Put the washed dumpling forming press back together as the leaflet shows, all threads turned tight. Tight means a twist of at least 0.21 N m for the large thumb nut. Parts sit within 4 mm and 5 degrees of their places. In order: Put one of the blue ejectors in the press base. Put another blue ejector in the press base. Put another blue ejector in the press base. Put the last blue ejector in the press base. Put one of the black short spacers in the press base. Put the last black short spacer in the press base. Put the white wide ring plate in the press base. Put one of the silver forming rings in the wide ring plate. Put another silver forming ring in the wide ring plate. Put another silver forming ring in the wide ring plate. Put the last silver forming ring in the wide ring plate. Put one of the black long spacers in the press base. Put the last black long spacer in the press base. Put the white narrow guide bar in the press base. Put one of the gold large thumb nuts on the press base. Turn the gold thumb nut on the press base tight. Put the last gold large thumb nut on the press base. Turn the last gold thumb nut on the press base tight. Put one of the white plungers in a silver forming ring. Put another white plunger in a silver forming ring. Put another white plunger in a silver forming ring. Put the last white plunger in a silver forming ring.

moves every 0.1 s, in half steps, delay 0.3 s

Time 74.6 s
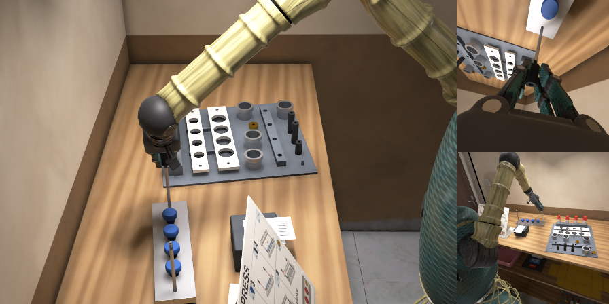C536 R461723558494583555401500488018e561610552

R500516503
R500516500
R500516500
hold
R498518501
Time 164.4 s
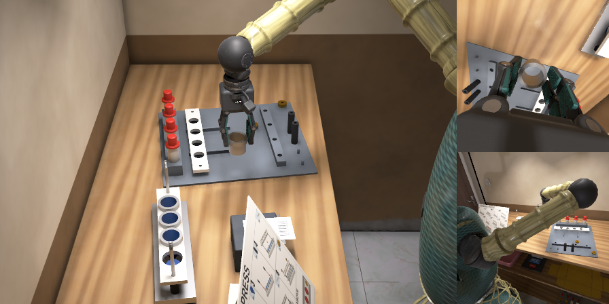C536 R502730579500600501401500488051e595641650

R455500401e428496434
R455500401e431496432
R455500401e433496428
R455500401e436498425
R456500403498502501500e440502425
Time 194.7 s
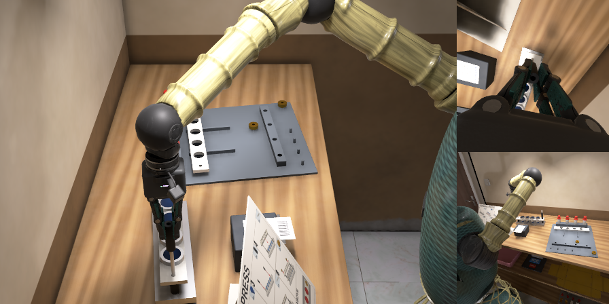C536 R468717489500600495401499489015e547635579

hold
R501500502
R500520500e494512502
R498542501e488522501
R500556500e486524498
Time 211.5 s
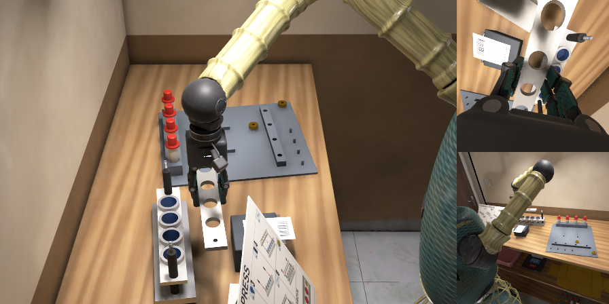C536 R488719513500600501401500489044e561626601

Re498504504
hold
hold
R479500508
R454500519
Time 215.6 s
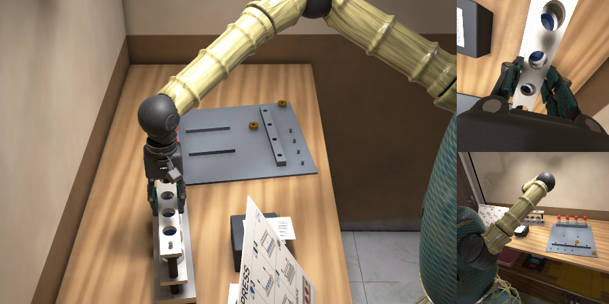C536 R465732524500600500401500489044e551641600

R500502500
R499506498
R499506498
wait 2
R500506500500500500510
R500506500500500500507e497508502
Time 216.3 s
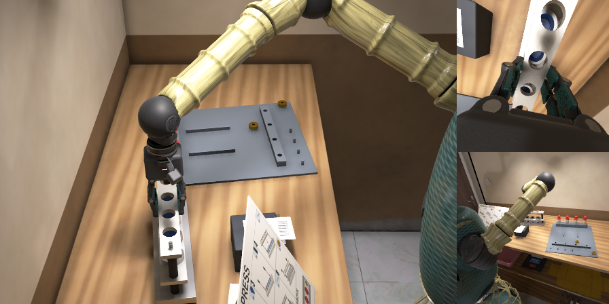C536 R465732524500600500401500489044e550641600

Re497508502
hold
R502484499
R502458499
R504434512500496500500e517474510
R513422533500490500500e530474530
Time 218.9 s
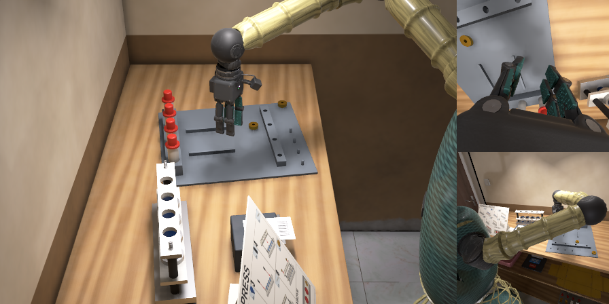C536 R504737617500600499469499405044e611659666

R541520597503466500500e566530528
R540520595500466500500e564532525
R534526585500470500500
R525536563502478499500
R515536536503486500500
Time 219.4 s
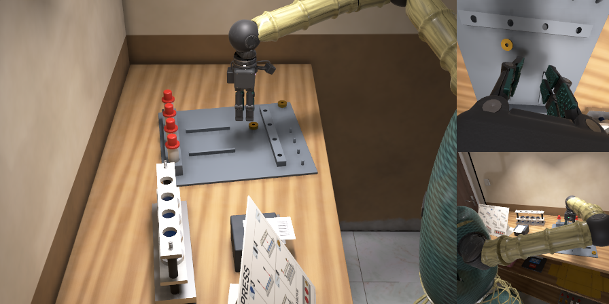C536 R514743641500600499498499400044e629668675

R505526514
R501516502
R500510500
hold
R502500499500500500500
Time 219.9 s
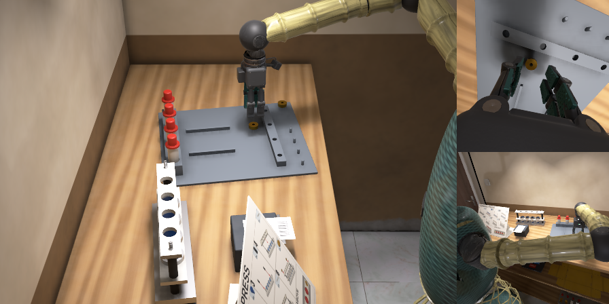C536 R519752653500600500513500401044e635672677

hold
hold
R499498498
hold
hold
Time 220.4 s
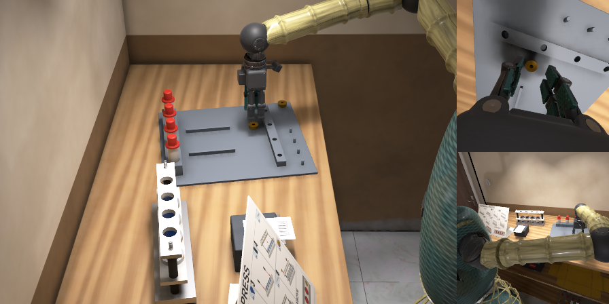C536 R519752653500600500513500401044e635672677

R499498498
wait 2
R500498497
hold
R500504500500500500497
R500526503
R501548504e495524504
R500552503
R500544500
R500526497
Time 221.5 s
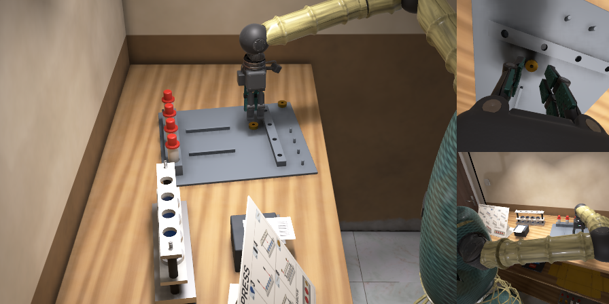C536 R519756654500600500513500401041e634675677

R500514497
hold
R500500500
R500498500500500500460
hold
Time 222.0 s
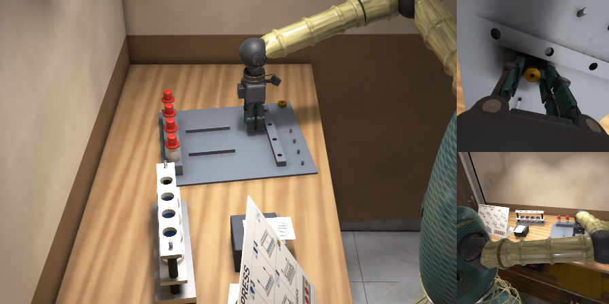C536 R519765654500600500513500401041e633677677

hold
hold
hold
hold
R499472498
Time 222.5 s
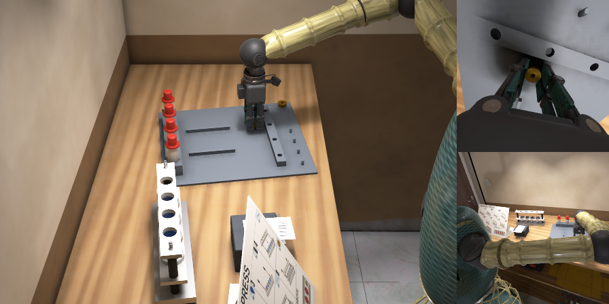C536 R519764654500600500513500401025e633677677

R499442496
R496422478500492500500e502476496
R490418457502482499500e490474493
R482436433502466499500e472474489
R478458414499452498500e459476486
R476472402499444498500e450480483
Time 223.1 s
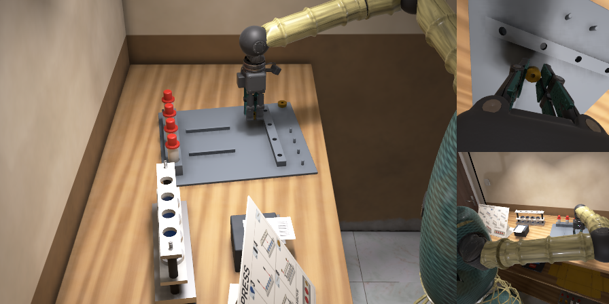C536 R518750650500600500520500402025e633672676

R473478398500444500500e444478479
R474480397500444500500e440480477
R474478397498444501500e438482474
R474480397498446501500e439484473
R473480398498446501500e437484470
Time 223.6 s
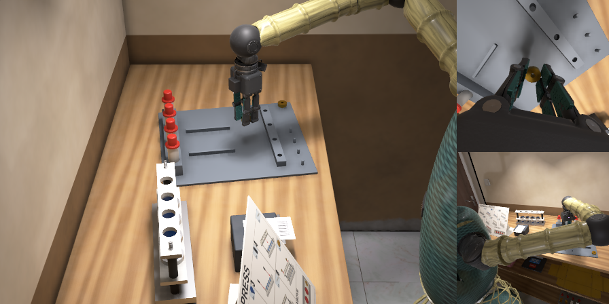C536 R510741621500600501569500427025e619666671

R473478398500446500500e436484468
R476478398500446500500e433486465
R476478398497446500500e434488462
R476480398497444500500e433488458
R473480398498444501500e432488453
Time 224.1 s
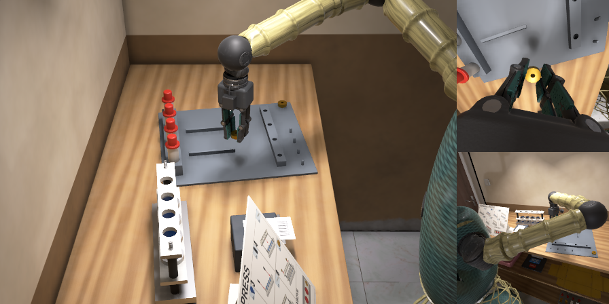C536 R503735594500600501596500471025e601661663

R473480398498446501500e433488451
R474478397500446500500e431492449
R474478397500444500500e431494445
R474480399498446501500e437492443
R474480399498446501500e437496440
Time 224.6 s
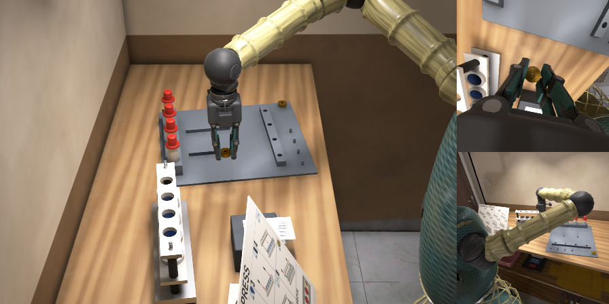C536 R495729565500600500597499524025e582658649

R474478397498444501500e437500437
R474480397498444501500e437502433
R473478398498446501500e440500430
R474478399498446501500e442500426
R474480399498446501500e446502425
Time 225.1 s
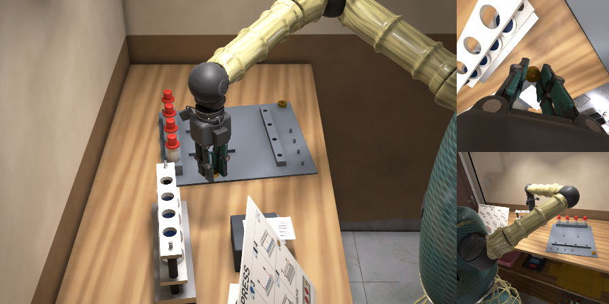C536 R488724540500600500575500566025e564657632

R474480397498446501500e447504420
R476480398501446502500e450504417
R476480398500444503500e453504415
R474478399498446501500e456506415
R475482404498448501500e460506415
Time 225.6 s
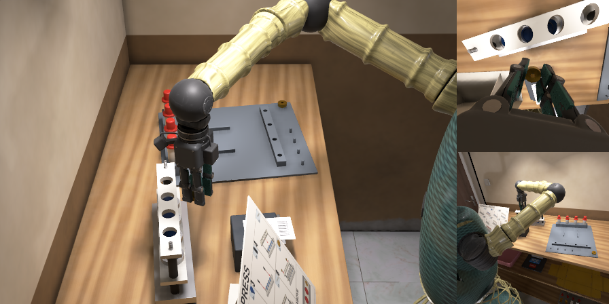C536 R481718512501600500532500595025e549657610

R480500424498458501500e469512433
R489516448498472501500e479516456
R495520476498486501500e488516481
R498518491
R499512498
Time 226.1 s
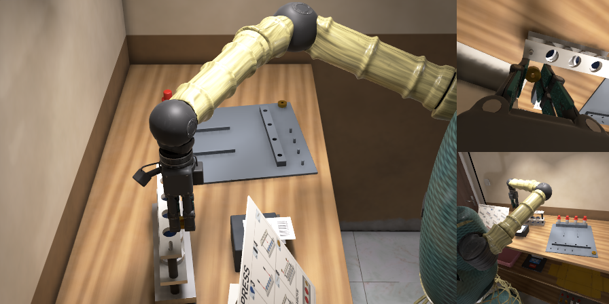C536 R475717490501600500491500600025e539660591

R500506500
hold
hold
R500500500
hold
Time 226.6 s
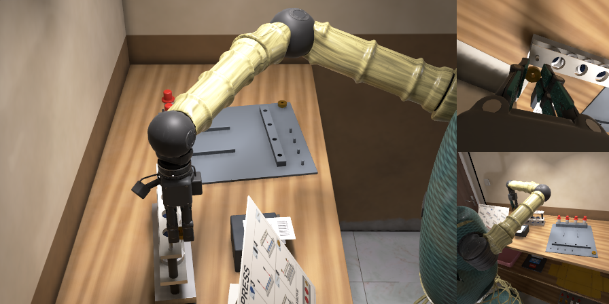C536 R474720489500600500489500599025e538661590

hold
hold
R501500502
hold
R501500502
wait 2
R480502497501500502500
R463504498
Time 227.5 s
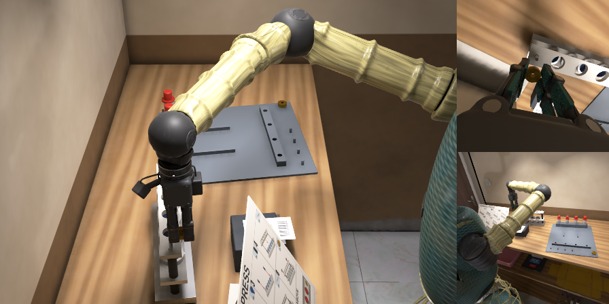C536 R474720489500600500489500599025e538661590

R470512497e490510480
R488518497e492516493
R497518500
R500516500
R500510500
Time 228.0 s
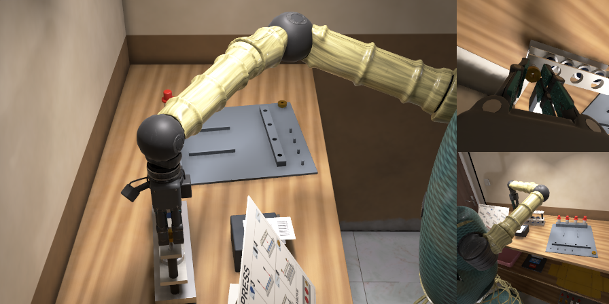C536 R469723489500600500489500599025e537663587

hold
hold
hold
R502506499
R502512499
R500512500
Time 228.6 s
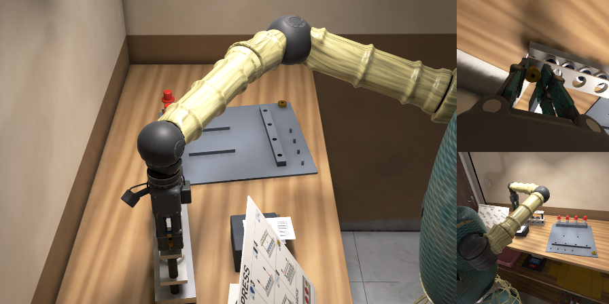C536 R469725489500600500489500599025e537664587

R500510500
hold
hold
R500504500502544499500e500498497
R500506500502588499500
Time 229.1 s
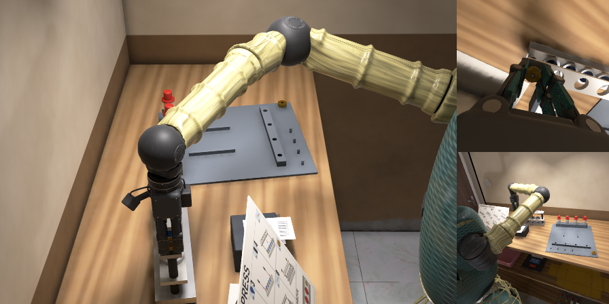C536 R469727489499600500489500599025e536665587

R500506500500604500500e505476494
R500506500502606499500e505478494
R500506500502608499500e507474492
R503506500502608499500e507474492
R503506500502606499500e507474492
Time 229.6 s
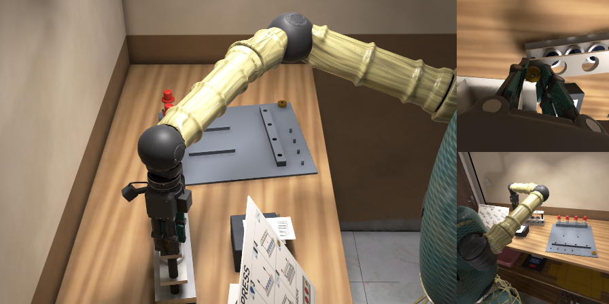C536 R469727489500600500557500582025e537661586

R502506499502606499500e508468487
R502506499502608499500e508470487
R502506499502608499500
R501506502502606499500e510466483
R503506500502606499500e509470486
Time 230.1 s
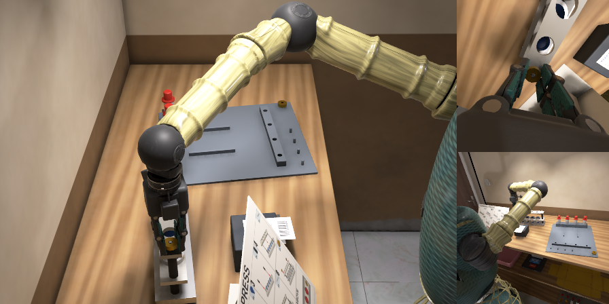C536 R469727489499600500600501496025e539653584

R503506500502606499500
R503506500502606499500e509464476
R503506500502606499500
R501508502502608499500e512464473
R503508500502608499500e513464470
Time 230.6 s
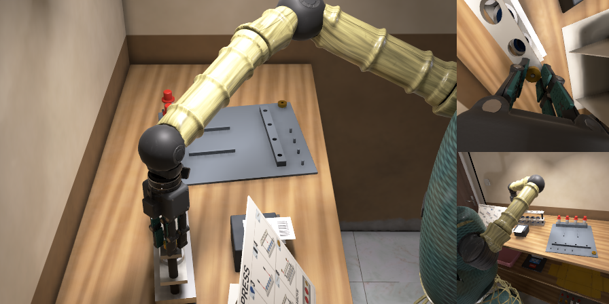C536 R469727489499600500551500414025e543643579

R501508502502606499500e513462468
R501508502502608499500e515460464
R501508502502608499500e517462460
R501508502502606499500e517462457
R501508502502606499500e518462454
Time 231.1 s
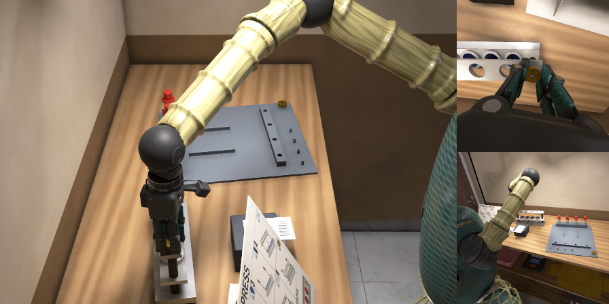C536 R469727489499600500455499411025e547632572

R501508502502606499500e520462450
R501510502502608499500e522462446
R501510502504608499500e521464442
R501510502504608499500e521466439
R501510502503606500500e525470436
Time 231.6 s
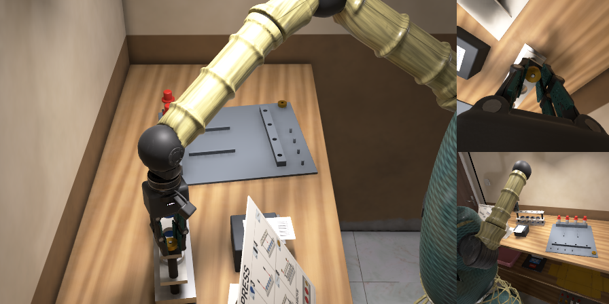C536 R469727489499600499402499479025e552621560

R501510502502600499500e523474438
R501510502502562499500e513486458
hold
hold
hold
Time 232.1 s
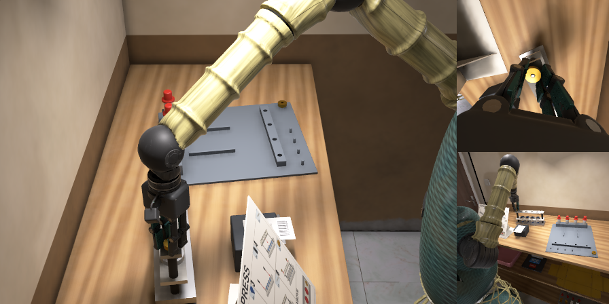C536 R469726489500600500426500567025e558614546

R501510502502480499510
R501510502502456499500
R501508502500426500500e480522543
R501498502500402500500e476530561
R500498500500392500500
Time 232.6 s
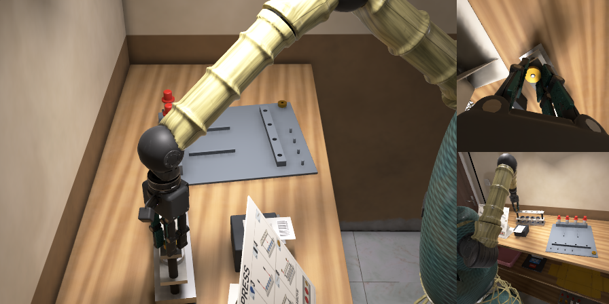C536 R469728489500600501418500557035e557615547

R500500500499390498500e475538557
R500500497499390498500e473542558
R500500500500390500500
R500500500500392500500e479544546
R502498499499392498500
